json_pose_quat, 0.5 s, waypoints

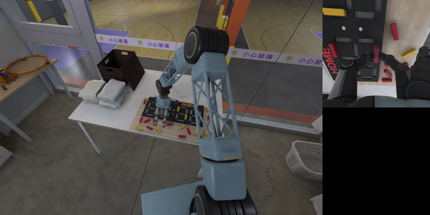R 749 26 66, 0 0 -100, -91 42 0, 9, tips 0 -17 176, 30 117 164, 0 16 178, -30 117 164. Camera 19 188 929, 67 -13 -73, -19 -98 0
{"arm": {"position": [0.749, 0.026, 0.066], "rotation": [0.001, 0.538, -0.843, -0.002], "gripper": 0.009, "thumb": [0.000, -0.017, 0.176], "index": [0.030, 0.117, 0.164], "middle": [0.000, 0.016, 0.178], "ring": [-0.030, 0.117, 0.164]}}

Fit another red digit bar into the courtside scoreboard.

{"arm": {"position": [0.751, 0.027, 0.063], "rotation": [-0.001, 0.538, -0.843, 0.001], "gripper": 0.000, "thumb": [0.000, -0.014, 0.175], "middle": [0.000, 0.011, 0.176]}}
